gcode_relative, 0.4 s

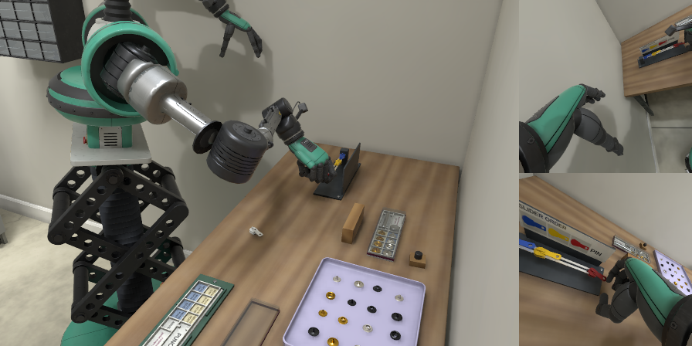R 489 -239 39, 9 6 -99, 58 -82 0, 12, tips 17 28 106, 17 67 107, 7 43 74, -10 41 65, -21 39 59. L 420 201 306, 0 1 -100, -94 34 0, 96, tips 15 12 123, 21 -106 124, 4 -106 125, -13 -107 122, -28 -104 102. Base. Camera -5 -1142 597, 30 83 -46, 94 -35 -1

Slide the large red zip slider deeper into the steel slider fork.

T1 G91 G1 X22.9 Y18.5 Z2.7 A-1.1 B1.1 C-0.3 S13.0
T1 M100 (thumb) 0.0 -1.1 1.0
T1 M100 (ring) 0.0 -1.2 0.5
